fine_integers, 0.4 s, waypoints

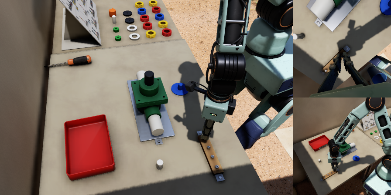R 364 177 52, -1 -1 -100, -67 -74 2, 10. Base. Camera 726 516 717, -27 -62 -74, -92 40 1
36434,17720,5244,29145,-11322,-100,962,0,0,0

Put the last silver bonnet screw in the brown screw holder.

36421,17765,4821,29168,-11320,-111,0,2,0,1
